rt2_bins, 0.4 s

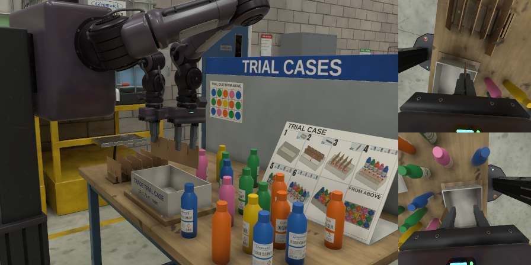R 355 -126 1042, -5 1 -100, -99 14 5, 42. L 414 119 1017, 0 0 -100, 100 4 0, 2. Base. Camera -332 -934 1290, 66 72 -19, 74 -68 1

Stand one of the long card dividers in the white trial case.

0 128 127 128 128 128 128 159 109 96 110 128 129 134 255 128 128 128
